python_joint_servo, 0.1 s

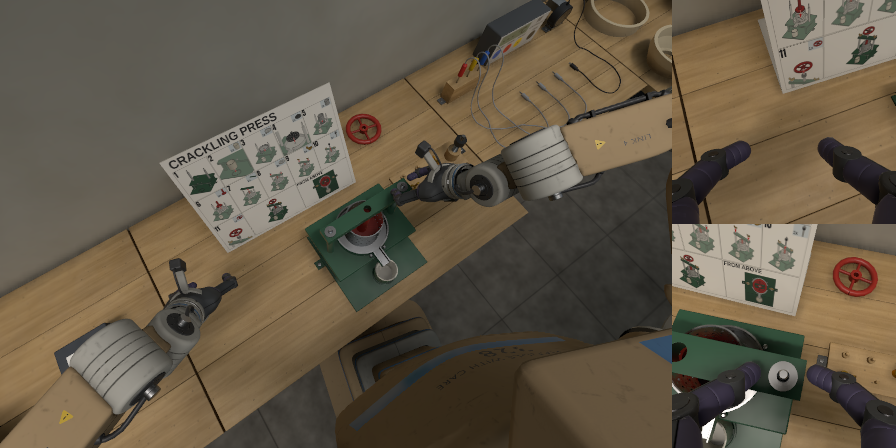R joints 115 18 -106 116 -63 -14 -107, 447 -85 241, 49 22 -84, 41 -91 0, 35, tips 0 -26 146, 0 26 147. L joints 124 71 -123 134 -65 -18 -126, 394 370 200, 50 -4 -87, -7 -100 0, 52, tips 0 35 146, 0 -34 147. Torso joints 513. Base. Camera 208 169 855, 31 -13 -94, -34 -94 1
right.servo_j([2.011, 0.315, -1.854, 2.019, -1.099, -0.250, -1.865])
right.gripper.move(0.035)
right.move_thumb(0.000, -0.026, 0.146)
right.move_index(0.000, 0.026, 0.147)
left.servo_j([2.160, 1.233, -2.138, 2.333, -1.132, -0.321, -2.192])
left.gripper.move(0.052)
left.move_thumb(0.000, 0.035, 0.146)
left.move_index(0.000, -0.034, 0.147)
torso.move(0.513)
base.move(0.000, 0.000, 0.000)

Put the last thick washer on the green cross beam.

right.servo_j([2.013, 0.313, -1.853, 2.018, -1.100, -0.248, -1.864])
right.gripper.move(0.042)
right.move_thumb(0.000, -0.033, 0.146)
right.move_index(0.000, 0.028, 0.147)
left.gripper.move(0.053)
left.move_index(0.000, -0.035, 0.147)
